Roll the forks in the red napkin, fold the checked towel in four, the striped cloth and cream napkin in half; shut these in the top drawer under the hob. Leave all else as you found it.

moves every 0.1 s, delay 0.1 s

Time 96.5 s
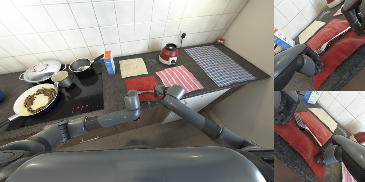C555 R539651343499600504463496593000t516546624i524551625m506549625r487548621e604604248 L496652333500600504508504400000t517457623i524446625m506448625r487449621e415608269 E498555

hold
hold
hold
Lt501496499i500503499
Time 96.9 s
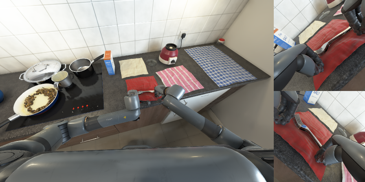C555 R539651343499600504463496593000t516546624i524551625m506549625r487548621e604604248 L496652333500600504508504400000t517457623i524446625m506448625r487449621e415608269 E498555

hold
hold
Lt500497499
hold
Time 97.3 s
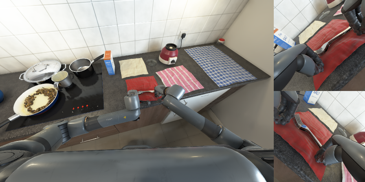C555 R539651343499600504463496593000t516546624i524551625m506549625r487548621e604604248 L496652333500600504508504400000t517457623i524446625m506448625r487449621e415608269 E498555

Li500502499
hold
hold
hold
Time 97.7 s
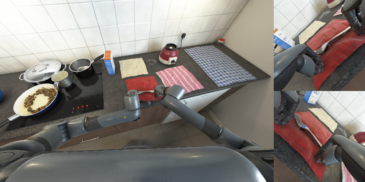C555 R539651343499600504463496593000t516546624i524551625m506549625r487548621e604604248 L496652333500600504508504400000t516457623i524446624m506448625r487449621e415608269 E498555

hold
hold
hold
hold
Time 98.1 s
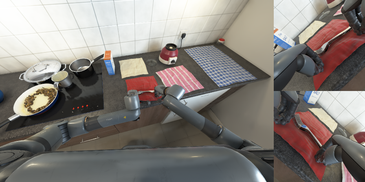C555 R539651343499600504463496593000t516546624i524551625m506549625r487548621e604604248 L496652333500600504508504400000t516457623i524446624m506448625r487449621e415608269 E498555

hold
hold
hold
Lt501496499i500503499
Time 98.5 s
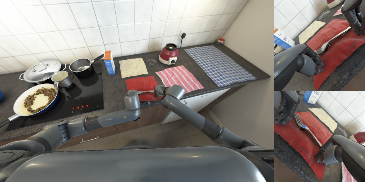C555 R539651343499600504463496593000t516546624i524551625m506549625r487548621e604604248 L496652333500600504508504400000t516457623i524446624m506448625r487449621e415608269 E498555

hold
hold
hold
Lt500497499
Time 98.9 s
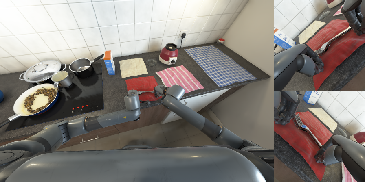C555 R539651343499600504463496593000t516546624i524551625m506549625r487548621e604604248 L496652333500600504508504400000t516457623i524446624m506448625r487449621e415608269 E498555

Li500503500
hold
hold
Lt501498499i500502499
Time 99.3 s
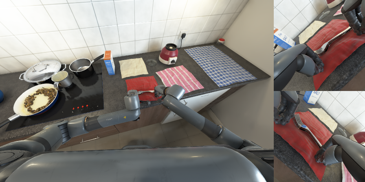C555 R539651343499600504463496593000t516546624i524551625m506549625r487548621e604604248 L496652333500600504508504400000t516457623i524446625m506448625r487449621e415608269 E498555

hold
hold
Lt501496499i500502499
hold
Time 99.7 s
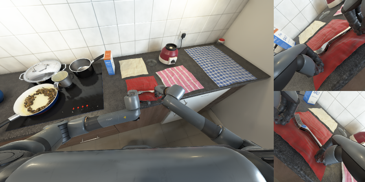C555 R539651343499600504463496593000t516546624i524551625m506549625r487548621e604604248 L496652333500600504508504400000t517458623i524446625m506448625r487449621e415608269 E498555

hold
hold
hold
Lt500497499
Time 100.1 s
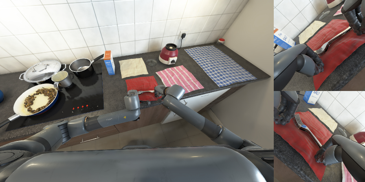C555 R539651343499600504463496593000t516546624i524551625m506549625r487548621e604604248 L496652333500600504508504400000t517457623i524446625m506448625r487449621e415608269 E498555

hold
hold
hold
hold
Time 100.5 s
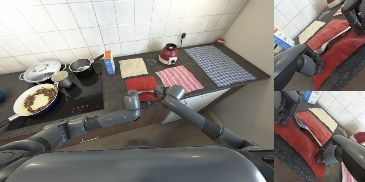C555 R539651343499600504463496593000t516546624i524551625m506549625r487548621e604604248 L496652333500600504508504400000t516457623i524446625m506448625r487449621e415608269 E498555

hold
hold
hold
hold
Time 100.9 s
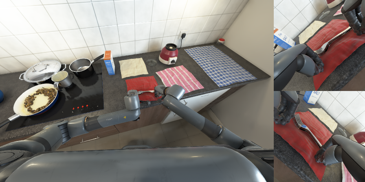C555 R539651343499600504463496593000t516546624i524551625m506549625r487548621e604604248 L496652333500600504508504400000t516457623i524446625m506448625r487449621e415608269 E498555

hold
hold
hold
hold
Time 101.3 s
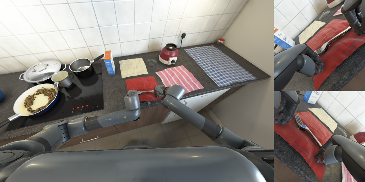C555 R539651343499600504463496593000t516546624i524551625m506549625r487548621e604604248 L496652333500600504508504400000t516457623i524446625m506448625r487449621e415608269 E498555

hold
R500501500 L500501500t501496499i500503499
R500502500 L500502499
R501502497 L501502497t502490497i499506498m500503499r500504500
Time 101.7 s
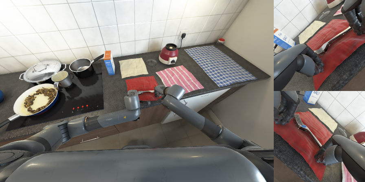C555 R539651343499600504463496593000t516546624i524551625m506549625r487548621e604604248 L496652334500600504508504400000t516457623i524446625m506448625r487449621e415609269 E498555

R502502494 L502502494t503478491i499513495m500507497
R502502492 L502502492t505467482i498520490m500510494
R502502492 L502502492t506467482i498521490
R502502492 L502502492t506469482m500510494
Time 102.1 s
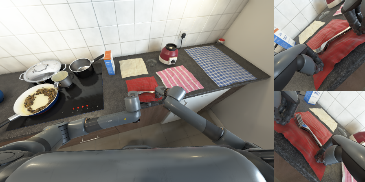C555 R539651341499600504463496593000t516546624i524551625m506549625r487548621e604604246 L496652331500600504508504400000t516453622i524447625m506449624r487452621e415609268 E498555

R502502492 L502502492
R502502492 L502502491
R502502493 L502502491
R503502492 L501502492
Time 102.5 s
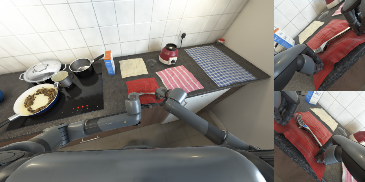C555 R540651338499600504463496593000t516546624i524551625m506549625r487548621e605603243 L497652328500600504508504400000t515452622i524447625m506448624r487452621e415610267 E498555

R503502492 L501502492
R502502492 L502502492
R502502492 L502502492
R502502493 L502502492
